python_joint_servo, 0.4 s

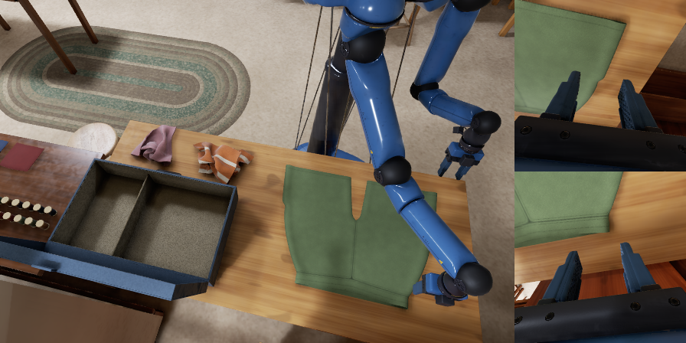R joints 10 47 54 0 -100 34, 678 -321 194, 0 0 -100, 70 72 0, 51. L joints -21 1 122 7 -108 -20, 435 50 189, 21 -20 -96, 70 72 0, 51. Torso joints 736. Base. Camera 528 -804 1170, -42 24 -88, 52 85 -1
right.servo_j([0.173, 0.813, 0.935, 0.000, -1.750, 0.599])
right.gripper.move(0.051)
left.servo_j([-0.370, 0.023, 2.130, 0.122, -1.878, -0.347])
left.gripper.move(0.051)
torso.move(0.736)
base.move(0.000, 0.000, 0.000)

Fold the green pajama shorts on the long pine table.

right.servo_j([0.173, 0.810, 0.943, 0.000, -1.755, 0.599])
left.servo_j([-0.371, 0.022, 2.133, 0.122, -1.880, -0.347])
torso.move(0.691)
